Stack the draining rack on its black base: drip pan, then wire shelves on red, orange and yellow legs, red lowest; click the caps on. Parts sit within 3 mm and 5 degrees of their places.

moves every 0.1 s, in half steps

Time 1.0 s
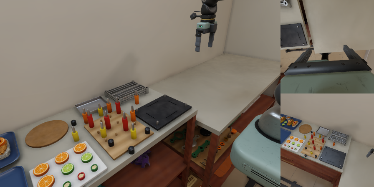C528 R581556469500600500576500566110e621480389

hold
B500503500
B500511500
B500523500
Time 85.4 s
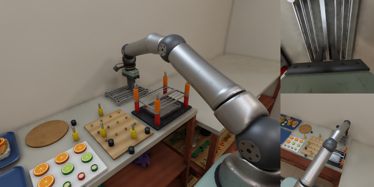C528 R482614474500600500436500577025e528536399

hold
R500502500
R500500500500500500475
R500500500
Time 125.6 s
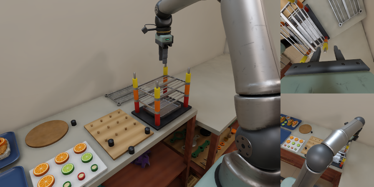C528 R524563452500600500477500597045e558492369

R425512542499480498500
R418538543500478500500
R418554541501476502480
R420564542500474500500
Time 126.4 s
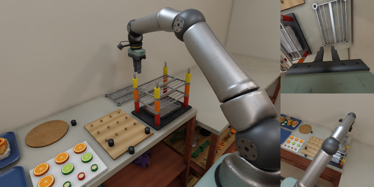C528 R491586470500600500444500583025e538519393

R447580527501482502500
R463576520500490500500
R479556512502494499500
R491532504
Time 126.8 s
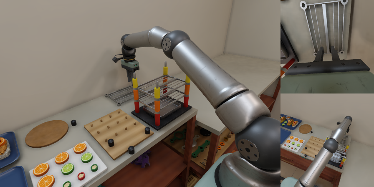C528 R482602474501600500436501577025e531534399

R498512501501500502500
hold
hold
hold
hold
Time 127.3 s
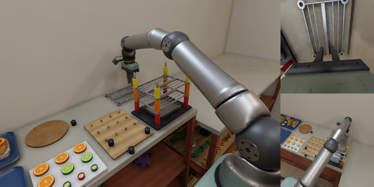C528 R481603475500600500436500577025e531534399

hold
R502512499
R502528499
R500544500
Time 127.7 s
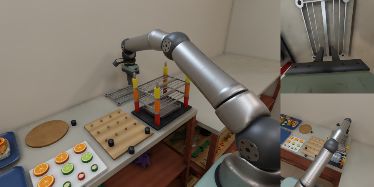C528 R482608475500600500436500577025e531534400

R500554500
R500548500
R500532500
R500518500
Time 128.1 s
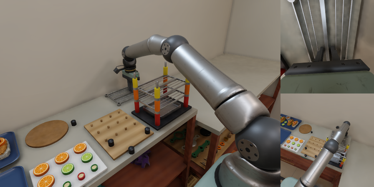C528 R482617474500600500436500577025e531538401

R500508500
R500502500
R500500500500500500476
hold
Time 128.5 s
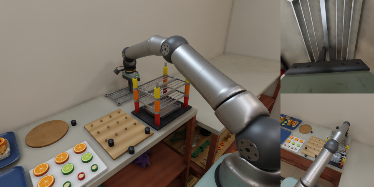C528 R482617474500600500436500577011e531538401

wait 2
R500498500
R500488500
R500472500
R500450500
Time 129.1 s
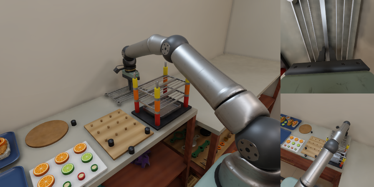C528 R482615475500600500436500577011e531537401

R499432498
R499412498
R500400500
R503394496
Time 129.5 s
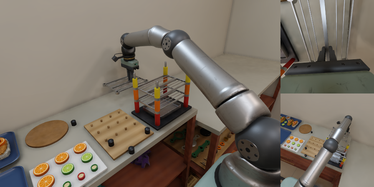C528 R482596474500600500436500577011e531532399

R506396493
R515398484500498500500
R525404477
R538410464
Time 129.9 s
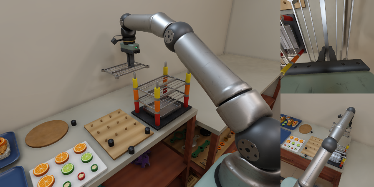C528 R485574471500600501435500576011e533525395

R547422454
R557438442
R564454434498498501500
R571470429
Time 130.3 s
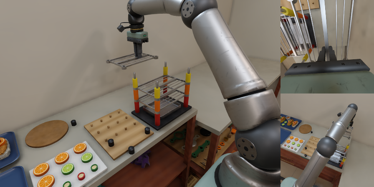C528 R497560459500600500435499576011e545504382

R572482428
R571490426
R573494426
R573496426
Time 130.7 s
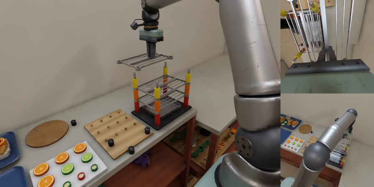C528 R513558443500600500435499576011e557489364

R572498428
R561504438
R549506450
R530508470
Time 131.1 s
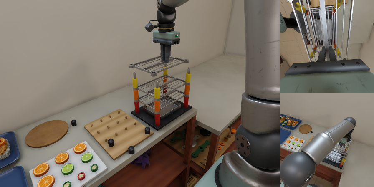C528 R527559429500600500435500576011e563482347

R512506488
R504504498
hold
hold
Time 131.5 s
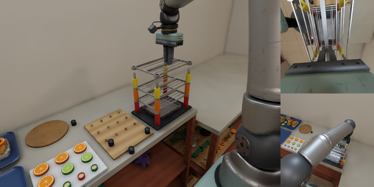C528 R529560427500600500435500576011e564482346

hold
hold
R500512500
R500526500
R500530500
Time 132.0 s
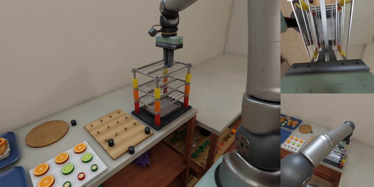C528 R529563427500600500435500576011e564482346

R498530501
R500530500
R500526500
R500516500
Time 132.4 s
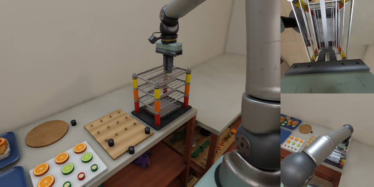C528 R529570427500600500435500576011e563483348

R500508500
R500502500
R500500500
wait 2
R500500500500500500514
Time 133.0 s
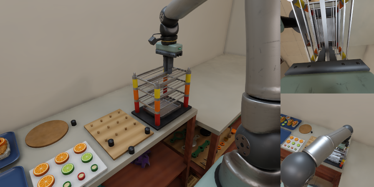C528 R529570427500600500435500576014e563483349

hold
hold
hold
R500490500
R500472500
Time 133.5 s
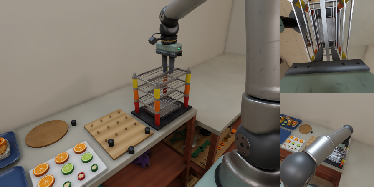C528 R529569427500600500435500576025e563483348

R491458486500502500500
R476452463502504499500
R460458439503510496500
R448472423502518495500
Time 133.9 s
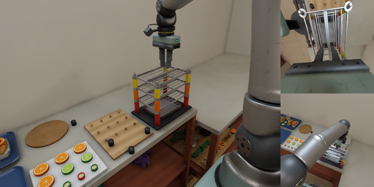C528 R524560420501600501438499578025e563481340

R443486412504524494500
R442492410504528494500
R442502410504528494519
R443518412503530492500
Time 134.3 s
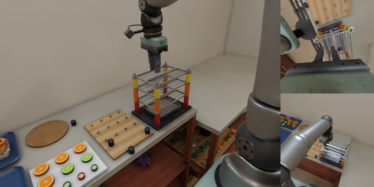C528 R511558400506600504455499589034e563479330

R447536416502530490500
R454556426503530492500
R466576441501530493500
R476592454500530491500
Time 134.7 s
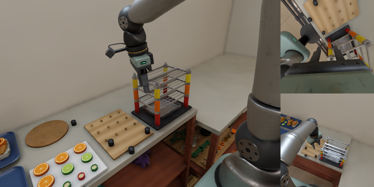C528 R501570384514599504476500597044e560479331

R484602470500528491500
R491606482501526493500e464516565
R498600492500522496500e467520566
R501588497499514498500
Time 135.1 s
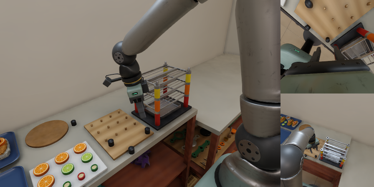C528 R499593379520598501496500600044e552483345

R502562499
R500534500500502500500
R500514500
R500504500
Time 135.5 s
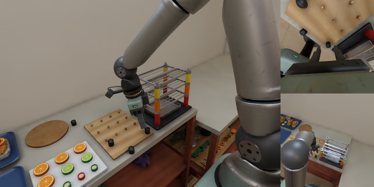C528 R499602379521598500499500600044e548485350

hold
hold
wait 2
R497502504501500493500
R497508508501500488500
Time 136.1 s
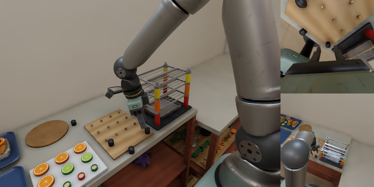C528 R499603379523597500499500600044e547486351

R505524506500500482500
R516536501500500480500
R518544500
R516540501500500496500
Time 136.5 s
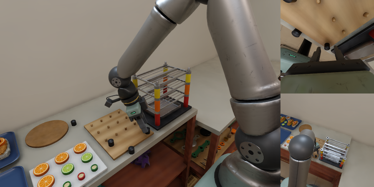C528 R501610380534594500499500600044e541490357

R511526499
R504514500
hold
hold
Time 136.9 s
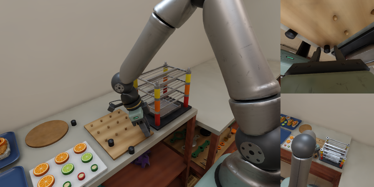C528 R503614380534594500499500600044e540491359

R500500500501500502460
R500500500501500502460
R500500500500500500460
R500500500499500498490
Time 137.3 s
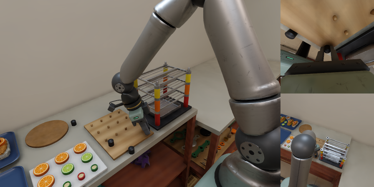C528 R503614380534594500499500600021e540491359

R500498500500500500490
R500488500500500500490
R500474500
R500452500
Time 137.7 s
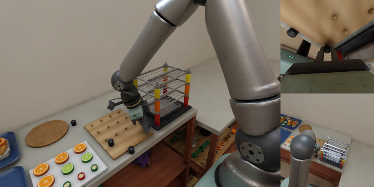C528 R503611380534594500499500600021e541490357

R500430500
R500410500
R501400502
R504394505
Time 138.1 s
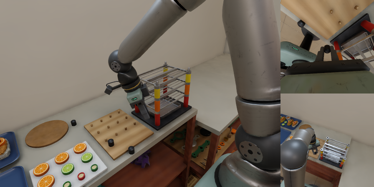C528 R503592380534594500499500600021e549484347

R507394506
R511396510
R517398516
R526402527
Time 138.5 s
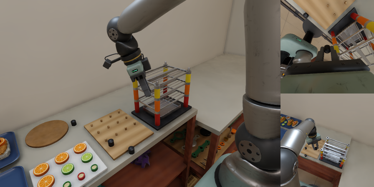C528 R505569383534594500499500600021e556481337

R533412533
R537432536
R534454535
R523478525
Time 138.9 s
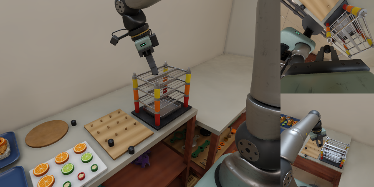C528 R513553390534594500499500600021e560480332

R510498511
hold
hold
hold
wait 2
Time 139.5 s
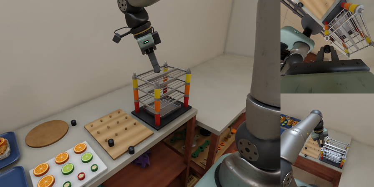C528 R514553391534594500499500600021e560480332

R500518500
R500538500
R499544503
R498540501
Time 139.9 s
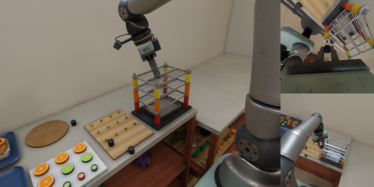C528 R514559391534594500499500600021e559480334

R500534500
R500528500
R500524500
R502524499
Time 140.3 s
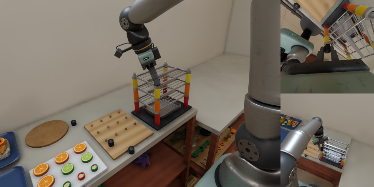C528 R514566391534594500499500600021e558480336

R503518501
R503520501
hold
R503518501
R501512502
R500504500
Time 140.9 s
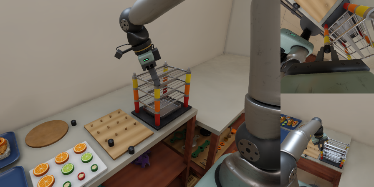C528 R514566391534594500499500600021e558480336

R500502500
hold
hold
R501502502500500500519
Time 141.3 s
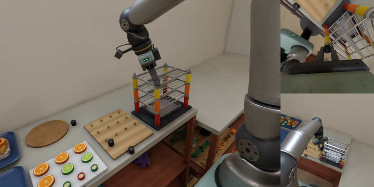C528 R514566391534594500499500600022e558480336

hold
R500500500
hold
R500488500
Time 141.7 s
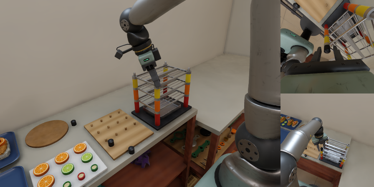C528 R514566391534594500499500600040e558480336

R500474500
R495464489501502502500
R485462469500504504500
R476474449501510511500
